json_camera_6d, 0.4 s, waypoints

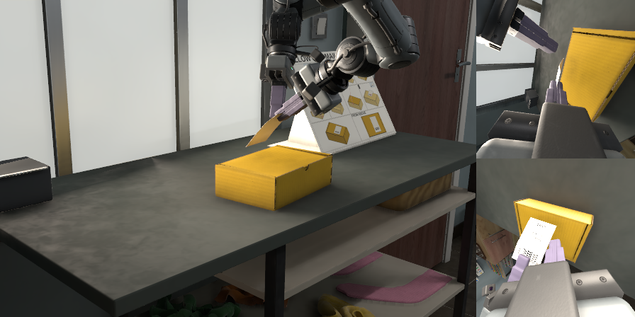R 88 -103 1286, -10 98 -17, 28 19 94, 0. L 97 -95 1194, -63 47 62, 48 86 -16, 0. Base. Camera 384, 1 -97 -25
{"right": {"position": [0.088, -0.103, 1.286], "rotation": [-0.956, -0.049, 0.290, 0.276, 0.191, 0.942], "gripper": 0.000}, "left": {"position": [0.097, -0.095, 1.194], "rotation": [0.604, -0.198, 0.772, 0.484, 0.861, -0.158], "gripper": 0.000}, "base": [0.000, 0.000, 0.000]}

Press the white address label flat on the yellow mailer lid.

{"right": {"position": [0.072, -0.078, 1.263], "rotation": [-0.959, -0.046, 0.281, 0.268, 0.191, 0.944], "gripper": 0.000}, "left": {"position": [0.106, -0.048, 1.197], "rotation": [0.611, -0.202, 0.765, 0.487, 0.858, -0.163], "gripper": 0.000}, "base": [0.000, 0.000, 0.000]}
